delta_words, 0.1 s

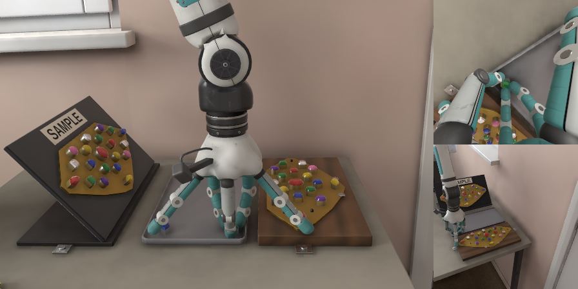R 6 340 638, 0 100 0, 7 0 100, 15, tips 0 -17 147, 112 -37 129, 8 11 147, -9 13 147, -111 -36 131. Base. Camera 1100, -2 31 95, 100 5 0

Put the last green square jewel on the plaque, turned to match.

R right 3 up 15 ccw 1 close 15t500507497i494502505m498498497r504495497l504502504 B500500500
